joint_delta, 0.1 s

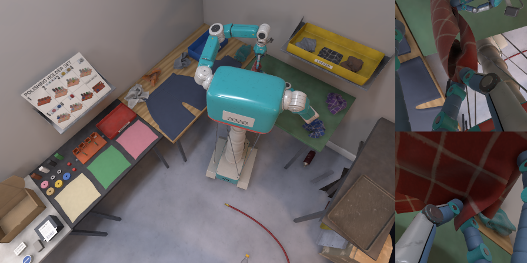R joints 18 33 -43 93 126 -32 0, 420 -44 969, 26 96 -9, 96 -27 -7, 0, tips 0 -7 125, 75 0 122, 0 5 127, -75 0 122. L joints 97 27 -62 98 -79 99 11, 364 -4 1220, 0 -2 -100, 14 -99 2, 0, tips 0 7 125, 75 0 122, 0 -1 126, -83 0 119. Torso joints 578. Base. Camera -792 -85 2350, 40 22 -89, 35 -93 -8

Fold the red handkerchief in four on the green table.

R547551421559454636607500t500517490i501500500m500475486r499500500 L491518507535505497506500t500483490i500500500m500523487r498500498 B500500500
